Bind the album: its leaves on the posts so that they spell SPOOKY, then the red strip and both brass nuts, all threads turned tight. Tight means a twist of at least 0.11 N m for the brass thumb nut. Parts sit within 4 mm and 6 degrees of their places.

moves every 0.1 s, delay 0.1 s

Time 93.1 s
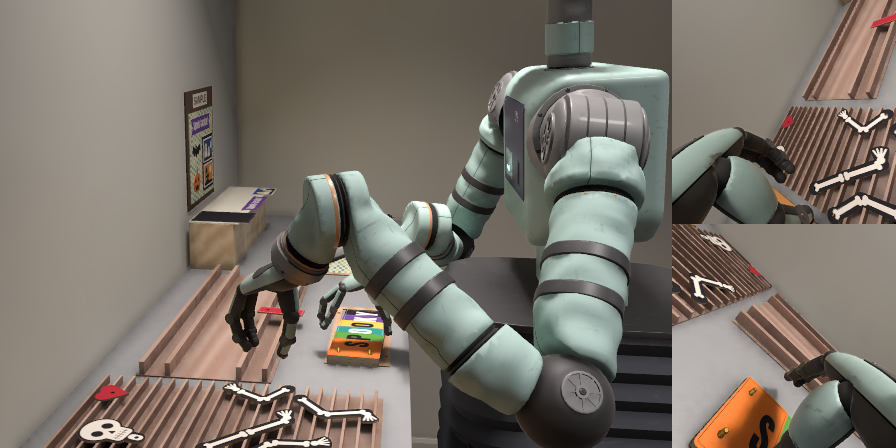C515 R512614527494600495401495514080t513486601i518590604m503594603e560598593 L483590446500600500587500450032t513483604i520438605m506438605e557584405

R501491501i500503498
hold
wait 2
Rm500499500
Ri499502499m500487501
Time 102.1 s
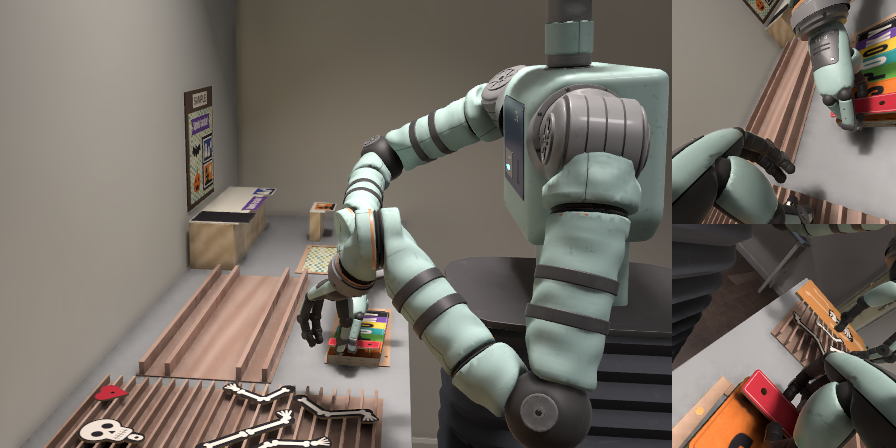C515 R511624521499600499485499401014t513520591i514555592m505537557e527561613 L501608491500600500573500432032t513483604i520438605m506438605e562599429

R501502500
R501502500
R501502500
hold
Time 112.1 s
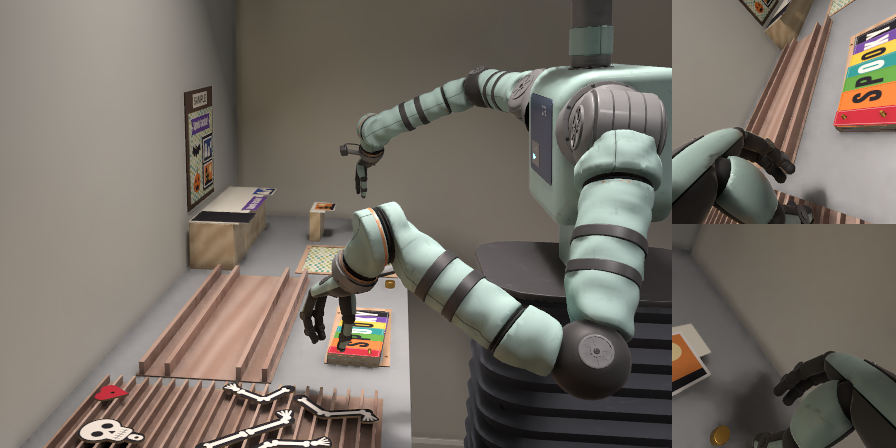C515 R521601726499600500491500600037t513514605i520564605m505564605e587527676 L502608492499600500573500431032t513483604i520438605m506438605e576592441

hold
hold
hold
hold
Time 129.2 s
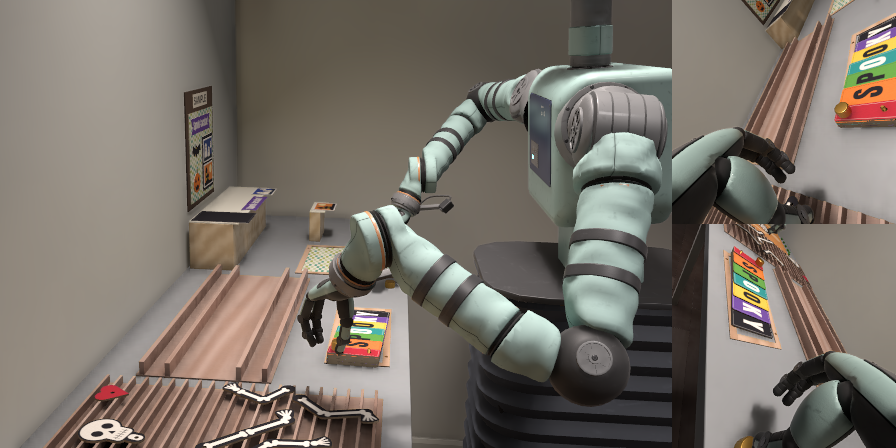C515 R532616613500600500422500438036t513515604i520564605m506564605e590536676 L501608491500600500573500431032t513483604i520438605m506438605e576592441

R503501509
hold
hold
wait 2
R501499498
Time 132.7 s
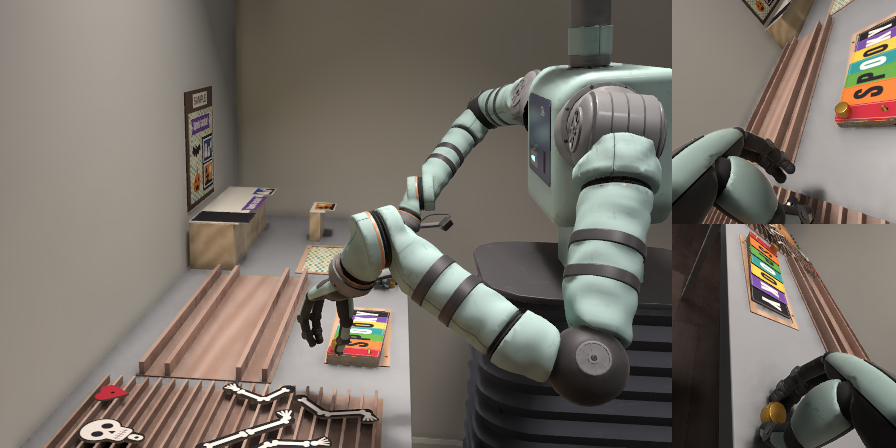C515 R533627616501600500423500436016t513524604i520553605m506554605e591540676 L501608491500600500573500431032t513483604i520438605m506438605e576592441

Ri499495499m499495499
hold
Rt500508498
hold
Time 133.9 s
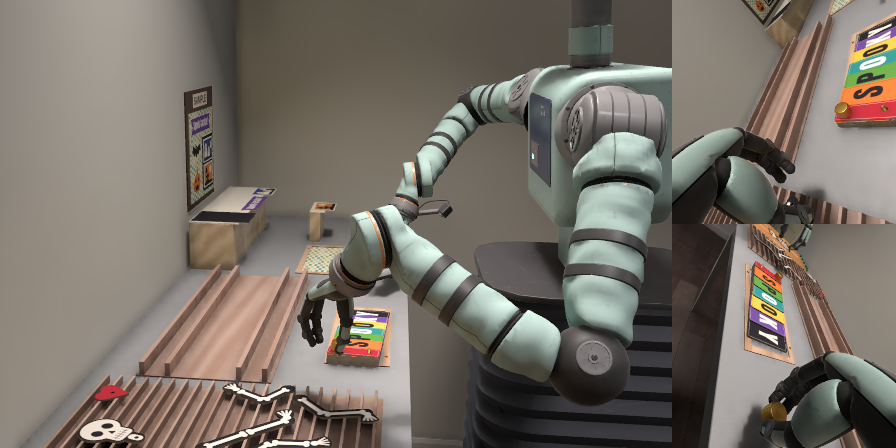C515 R531617603500600501432501426014t513526604i520552605m505553605e582539674 L501608491500600500573500432032t513483604i520438605m506438605e576592441

R492493450500485500500
R492494451499486500500
R492496451499486500500
R493498451500486500500
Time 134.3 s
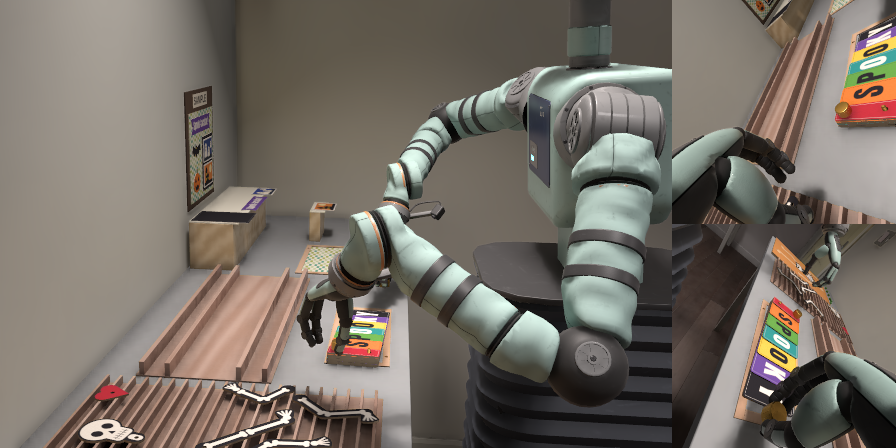C515 R527615581501600501451501413013t513526604i520552605m505553605e565549666 L501608491500600500573500432032t513483604i520438605m506438605e576592441

R492499451500486501500
R492499451499485501500
R492499450499485500500
R492499451500486500500
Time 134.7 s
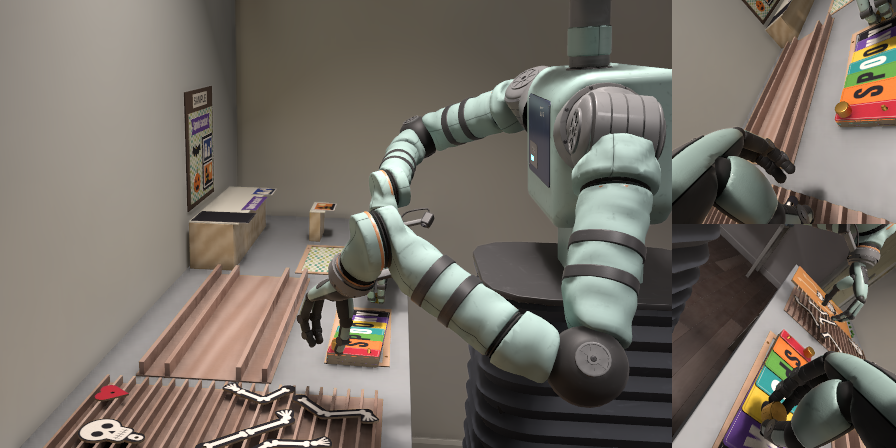C515 R523615559500600501472501404013t513526604i520552605m505553605e548555650 L501608491500600500573500432032t513483604i520438605m506438605e576592441

R492499451500486501500
R493499452499486501500
R493499454499487500500
R493499457499487500500
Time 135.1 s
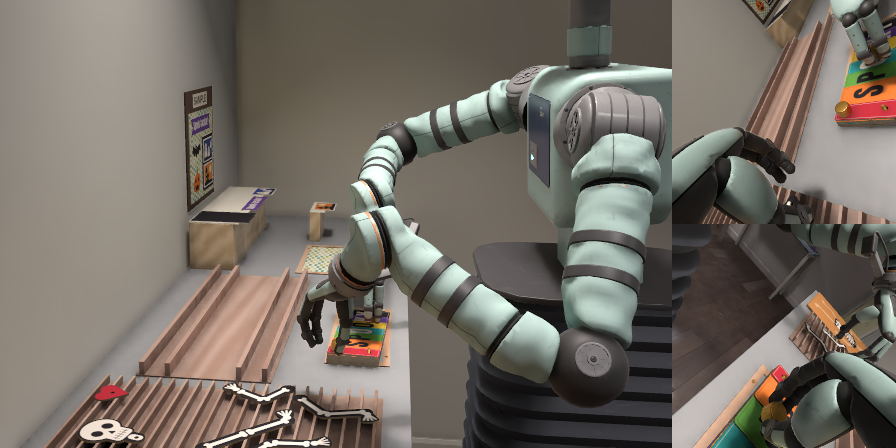C515 R519615537500600501494501400013t513526604i520552605m505553605e534556629 L501608491500600500573500432032t513483604i520438605m506438605e576592441

R494499464499489501500
R496498475500493501500
R499498487500496501500
R501498496
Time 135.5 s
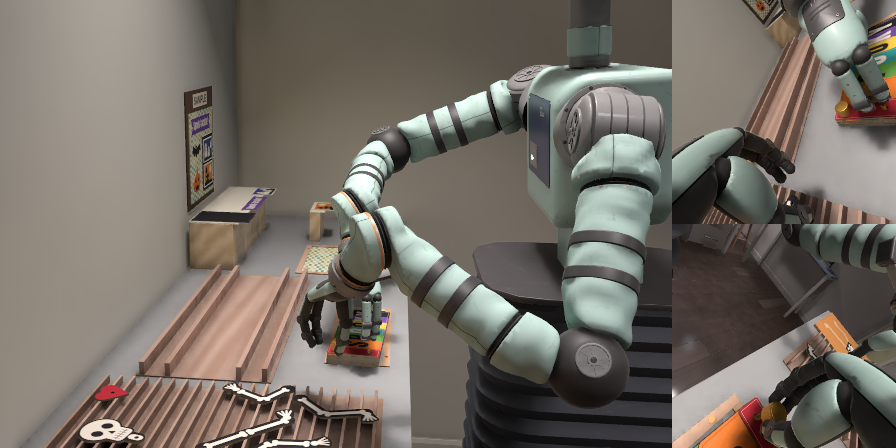C515 R517615520500600501511501401013t513526604i520552605m505553605e529556611 L501608491500600500573500432032t513483604i520438605m506438605e576592441

hold
Rt499508498m501495498
hold
hold
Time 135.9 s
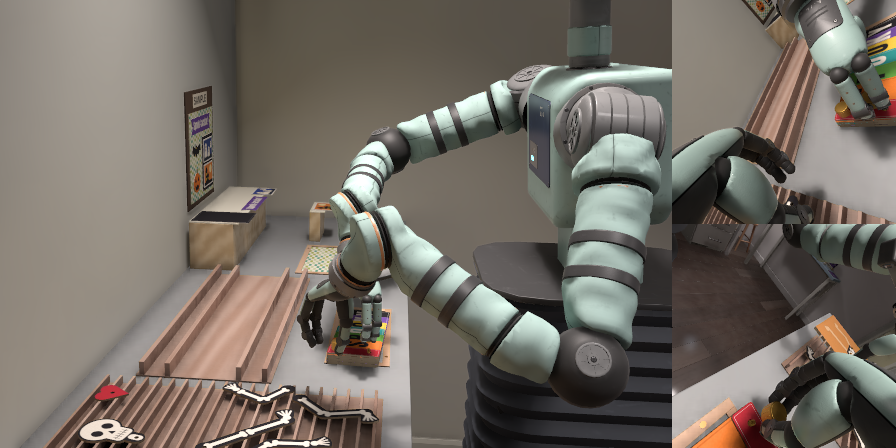C515 R517615519500600501511501401014t512526604i520552605m505553605e529556611 L501608491500600500573500431032t513483604i520438605m506438605e576592441

hold
R501499502
hold
hold
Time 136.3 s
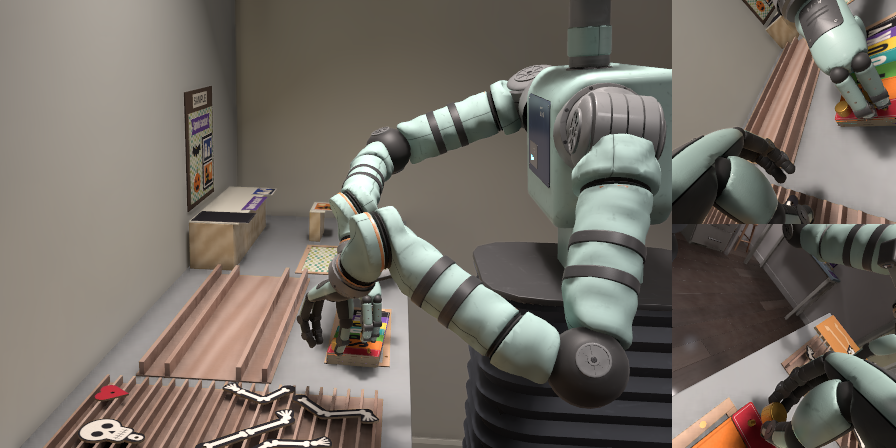C515 R517616519500600501511501401014t512526604i520551605m506553605e530556611 L501608491500600500573500432032t513483604i520438605m506438605e576592441

hold
R502501502t501508498
R504504503
R504505503499500499500
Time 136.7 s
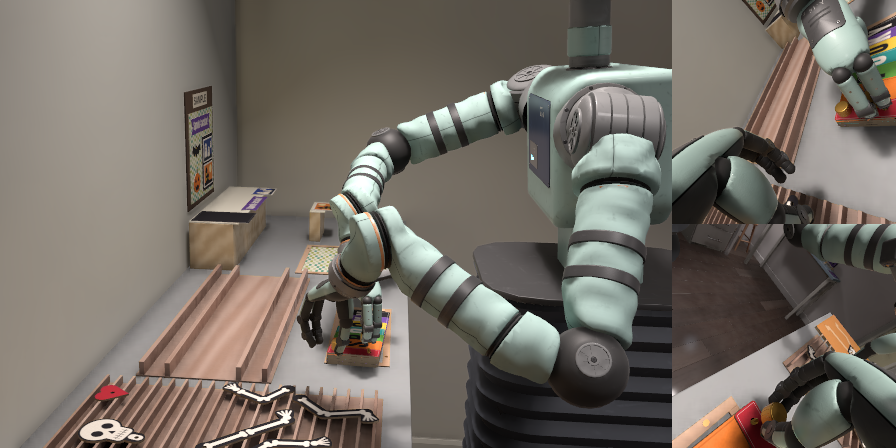C515 R517616520500600501511501401014t512526604i520551605m506553605e530556611 L501608491500600500573500432032t513483604i520438605m506438605e576592441

R503505503
R502504502
R501503501
R501502501
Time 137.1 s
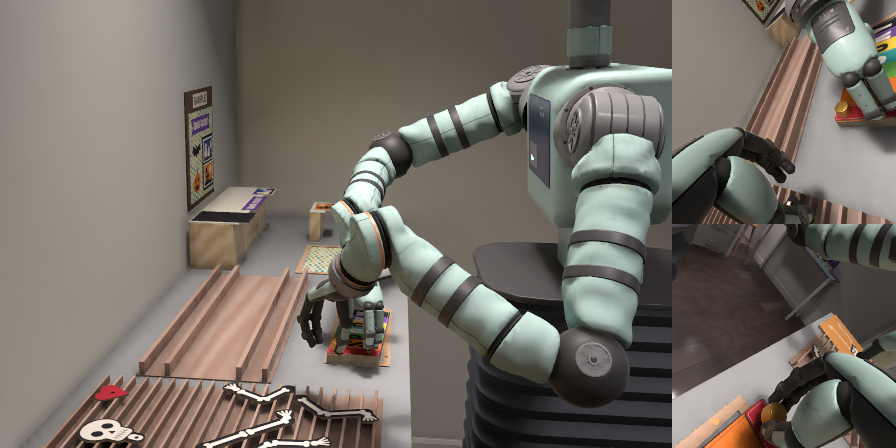C515 R518619520501600500511500401014t512526604i520551605m506553605e531558612 L501608491500600500573500431032t513483604i520438605m506438605e576592441

R501503501
R501503501t502508498i500497499
R501502500500501501500
R502500500500507500500
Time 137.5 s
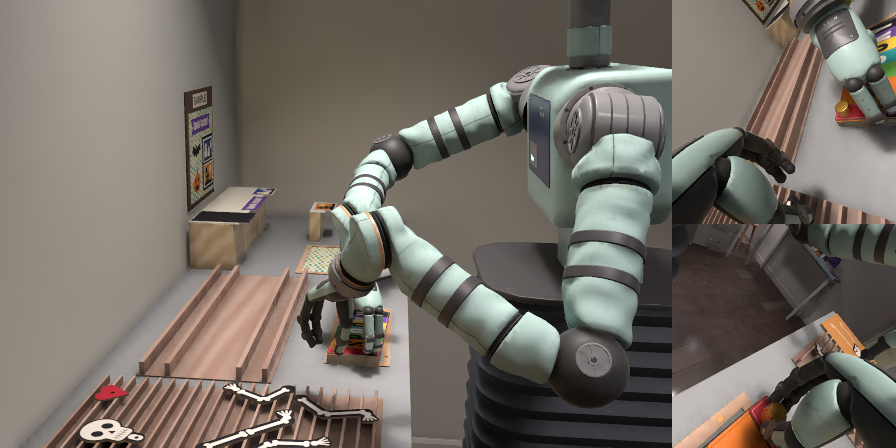C515 R518621521500600500511500401014t512525604i520551605m506553605e531560612 L501608491500600500573500432032t513483604i520438605m506438605e576592441

R502499500500513500500
R501499501500518500500
R501499501500522500500t502510497m499496498
R501499501500523500500
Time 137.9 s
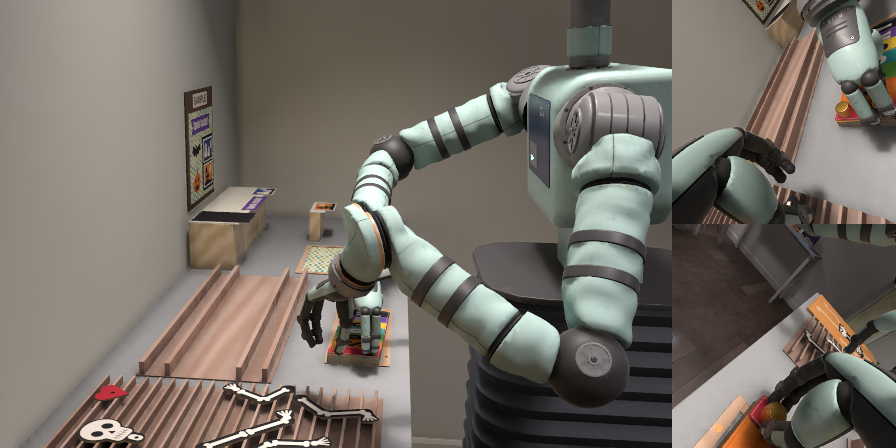C515 R518621520500600500484500401014t513525604i520551605m506552605e532561614 L501608491500600500573500432032t513483604i520438605m506438605e576592441

R501498501500522500500
R501498501500522500500
R501499500500522500500
R501498500500522500500
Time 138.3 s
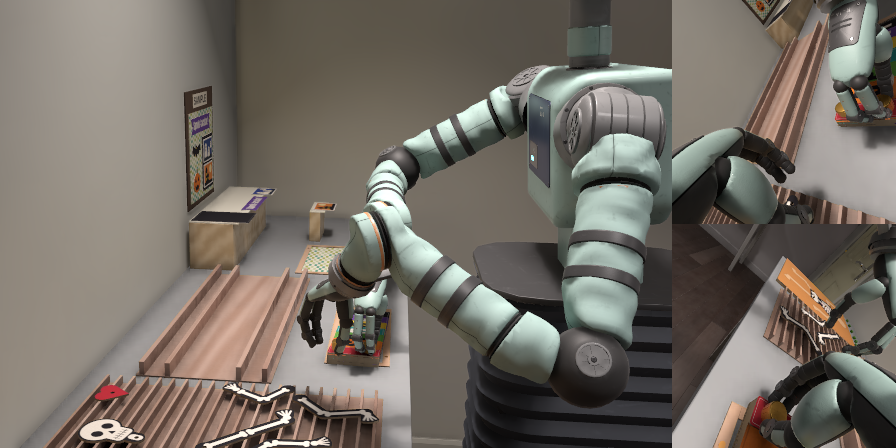C515 R518621521500600500456500410013t513526604i520552605m505553604e535566614 L501608491500600500573500431032t513483604i520438605m506438605e576592441

R502498501500522501500
R502499501500523501500
R502499501500525500500
R502498500500527500500t500508498i499496499
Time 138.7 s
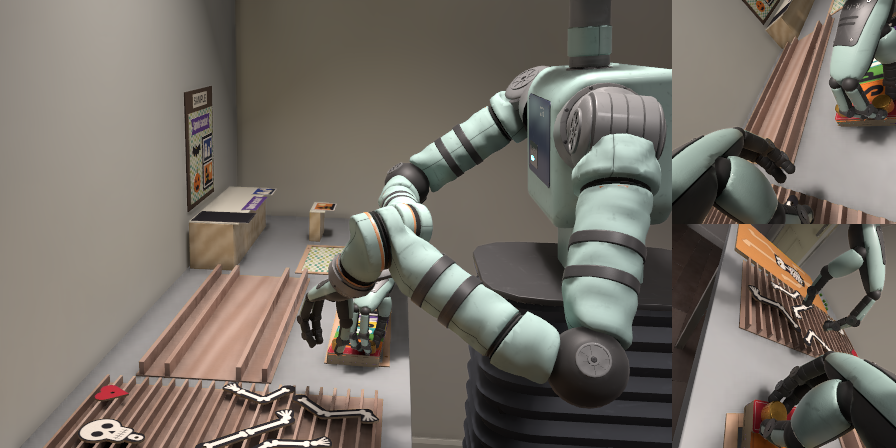C515 R518621521500600500428500431013t513526604i520552605m505553604e540574612 L501608491500600500573500431032t513483604i520438605m506438605e576592441

R502499500500528500500
R502499500500529500500
R502499500500529500500
R501499501501524500500
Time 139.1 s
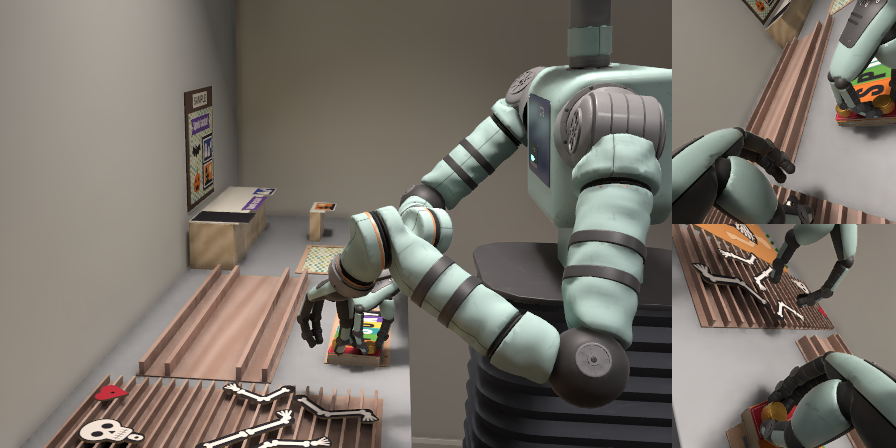C515 R518621520500600499404500473014t512526604i520551605m505553604e550585601 L501608491500600500573500431032t513483604i520438605m506438605e576592441

R501499501501517500500
R502499500500509500500
hold
Rt501506499i499498499m500497499
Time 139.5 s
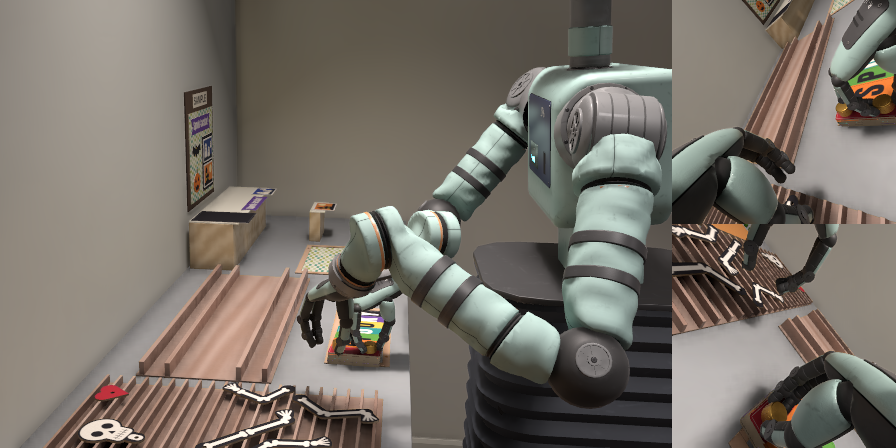C515 R518621520500600500401500489013t512526604i520551605m505553604e554589597 L501608491500600500573500431032t513483604i520438605m506438605e576592441

hold
Rt501504499m500498499
Rt500502500i500499500m500499500
R501499501t500499500i501500500m500500499
Rt500499500i500501500m500501500
Rt500498500i500502500m500502500
Rt500498499i500503500m500502500
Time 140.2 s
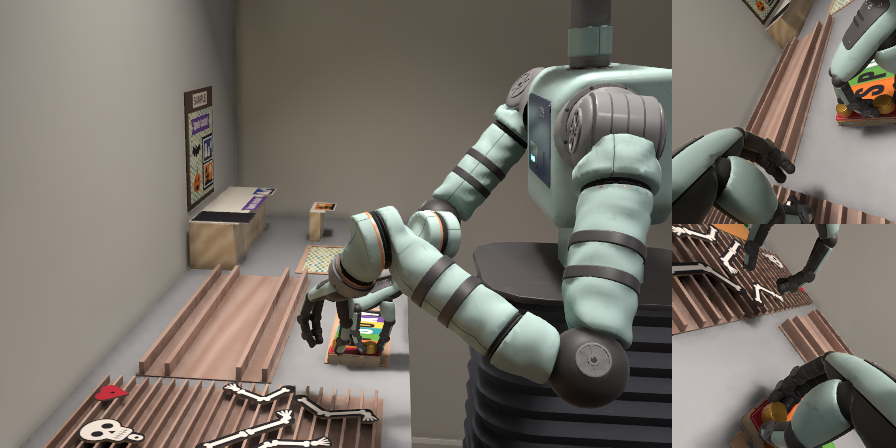C515 R518621520500600500401500489017t512524605i520553605m505554604e554589596 L501608491500600500573500432032t513483604i520438605m506438605e576592441

Rt500495500i500507500m500506500
Rm500505500
Rt501496500m500503501
Rm500501501
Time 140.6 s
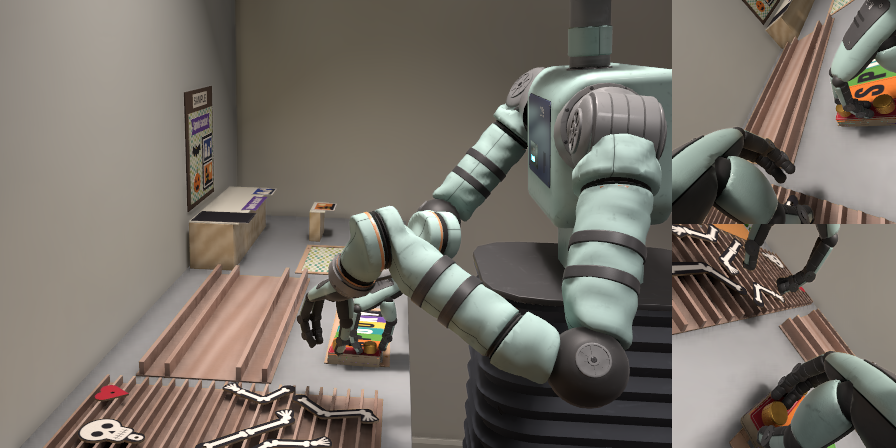C515 R518621520500600500401500489027t512520604i520559605m505560604e554589596 L501608491500600500573500432032t513483604i520438605m506438605e576592441

hold
hold
hold
R501491501t500494500i500506500m500506500
R501483502500499500500t500489500i500511500m500511500e497497500
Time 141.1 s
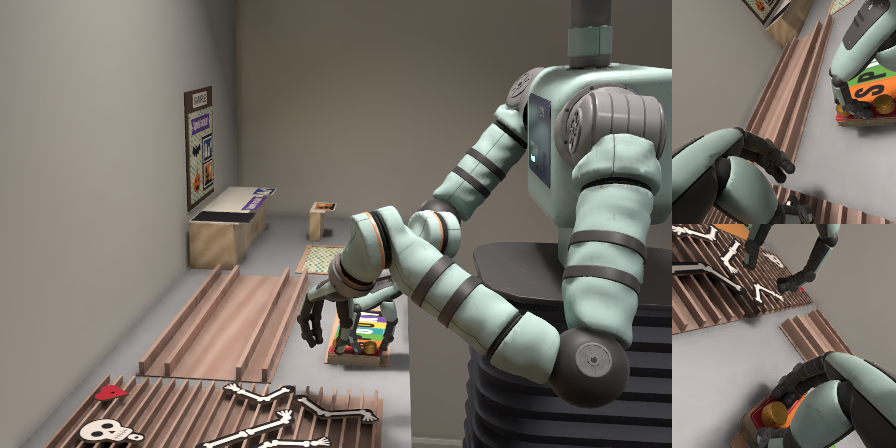C515 R518621520500600500401500489030t513518604i520560605m505560605e554589597 L501608491500600500573500432032t513483604i520438605m506438605e576592441

R501483510500494501500t500486500i500514500m500514500e493495512
R501486519500489501500e491493527
R501492525499485501500 L501499504500497500500
R501497529499483501500 L502499507500493500500
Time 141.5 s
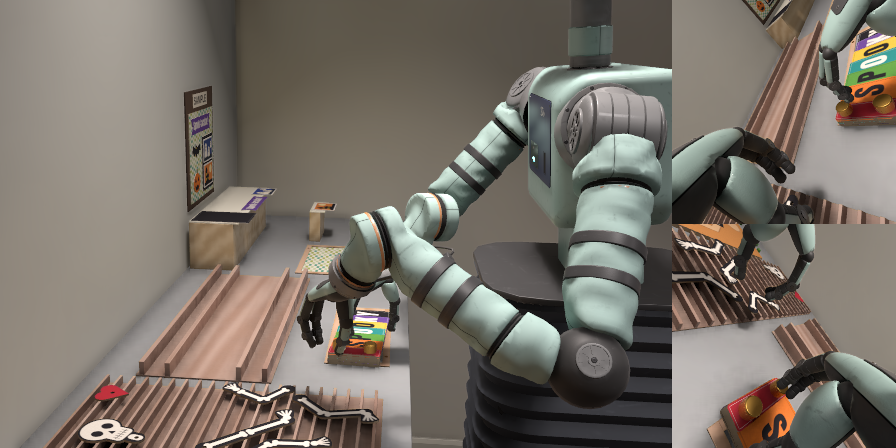C515 R518615526499600499403499477057t513505604i520575605m505575605e551587602 L501608491500600500573500432032t513483604i520438605m506438605e576592441

R502499530500482501500 L503500511500489500500
R502500529500482501500 L503500513500485500500
R501500529499482500500 L504500515500483500500
R501500530499482500500 L504501516500482500500
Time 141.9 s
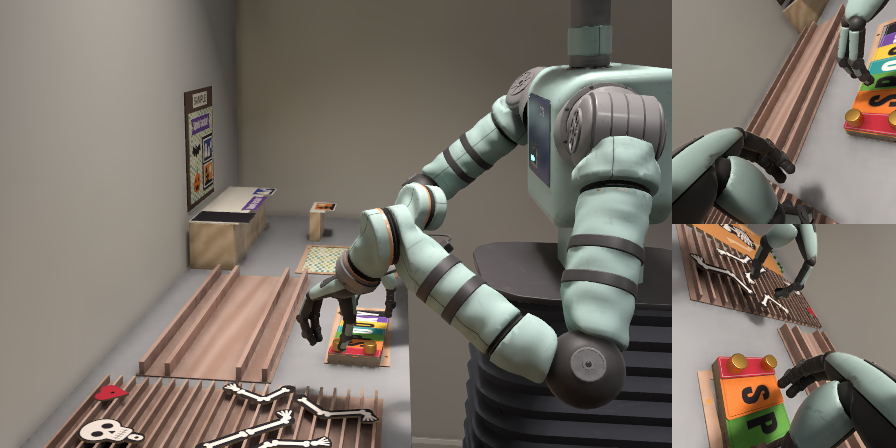C515 R518615540498600498415497448059t513503604i520575605m505575605e549578627 L502609496500600500587500450032t513483604i520438605m506438605e577596448

R501500530500482501500e502475541 L503501516500481500500e503514528
R501500529500482501500 L503501516500481500500
R501500529499482500500 L504501517500481500500
R501500529499482500500 L504501516500482500500
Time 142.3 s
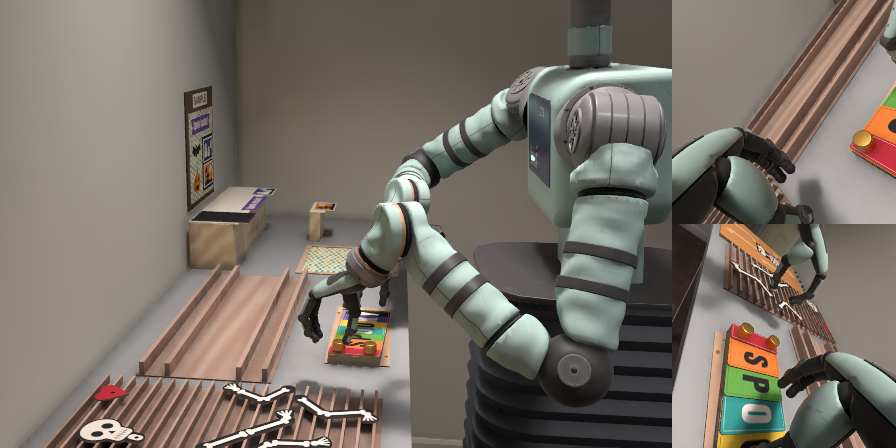C515 R518616553497600497432496426059t513503604i520575605m505575605e551567644 L503610504500600500597500478032t513483604i520438605m506438605e578601461

R501501527499483501500 L504501515500482500500
R501504524500484501500 L503501515499481500500e500505527
R501511517500489500500 L503501516499481500500e494502519
R500518509500495500500 L503501516500482500500e491501514
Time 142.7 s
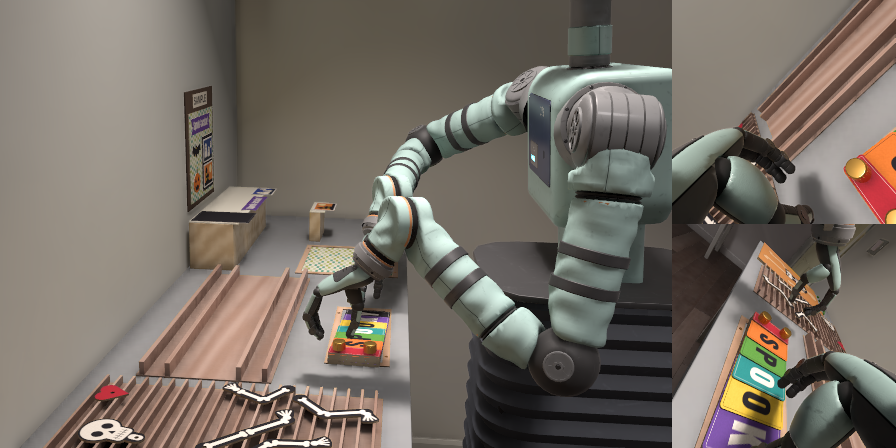C515 R518617563497600495450494414059t513503604i520575605m505575605e553559653 L504611510500600500600500503032t513483604i520438605m506438605e579604470

R501518503500498500500 L504502515501482500500e491501515
R501513500 L504501515501481500500e492500518
R501508499 L503501515500481500500e494499524
R501505499 L503502515500482500500e499500529
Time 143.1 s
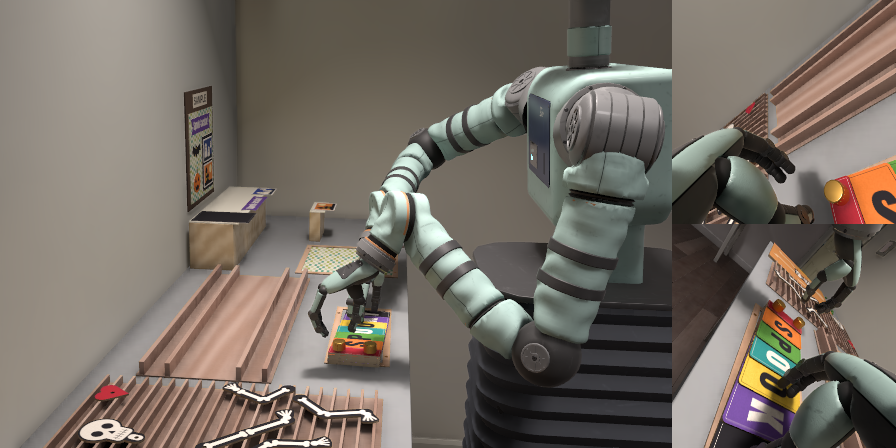C515 R518625565497600495452494412059t513503604i520575605m505575605e555561653 L505612517500600500595500531032t513483604i520438605m506438605e576604478

R501506500 L503505513500484500500
R501508500 L502507510500488500500
L501510506500493500500
Rm501501501 L500513502
